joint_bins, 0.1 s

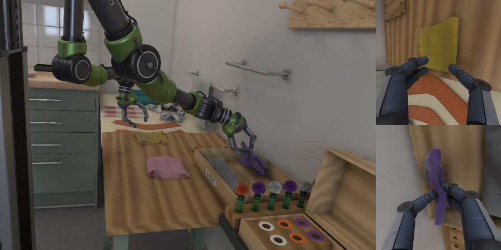R joints -34 29 41 -88 -44 -87, 690 14 79, 52 -24 -82, -84 4 -55, 0, tips 0 -6 143, 12 8 145, -12 9 146. L joints 53 -11 102 1 -107 -63, 325 403 67, 52 -29 -80, -84 0 -54, 39, tips 0 29 146, 12 -28 147, -12 -27 146. Torso joints 728. Camera 199 -919 455, 25 93 -28, 97 -23 10

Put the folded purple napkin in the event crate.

128 127 129 132 128 124 0 128 128 128 128 128 128 128 128 128 128 128 128 128 128 128 79 128 128 128 128 128 128 128 128 128 128
